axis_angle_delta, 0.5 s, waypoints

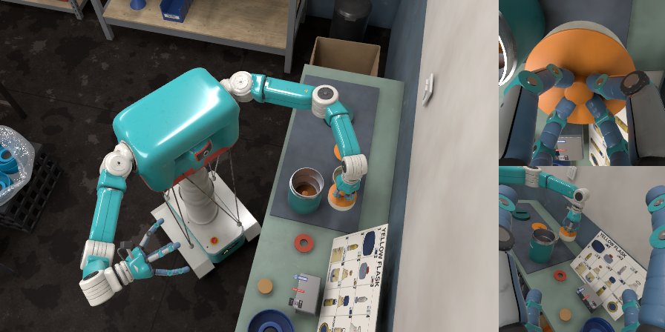R 485 -287 1338, 9 99 -10, 90 -12 -41, 126, tips 0 -73 123, 72 0 123, 0 72 123, -72 0 123. L 571 337 979, 0 -1 -100, 17 98 -1, 18, tips 0 15 121, 19 0 123, 0 -17 122, -14 0 121. Base. Camera 930 -341 2495, -39 28 -88, 62 79 -2

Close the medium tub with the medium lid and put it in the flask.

right position: 0.0 0.0 0.0; rotation: 0.26 0.41 -0.88 0.1
left position: -6.4 -2.7 7.6; rotation: -0.02 0.09 -1.00 0.5; gripper: 0.4; thumb: 0.0 -2.0 -1.3; index: -3.3 0.0 -2.4; middle: 0.0 3.1 -2.2; ring: 2.9 0.0 -2.1
